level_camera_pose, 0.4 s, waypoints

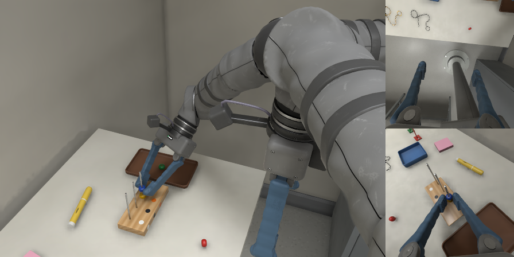R -115 674 623, -54 70 -47, -66 0 75, 16. L 123 418 337, 0 100 0, 42 0 91, 124. Camera 724, 0 62 79, 100 0 0
R471668406446570453434500575016 L531605334500600500542500591124

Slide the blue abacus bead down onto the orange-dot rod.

R471671406446570454434499575031
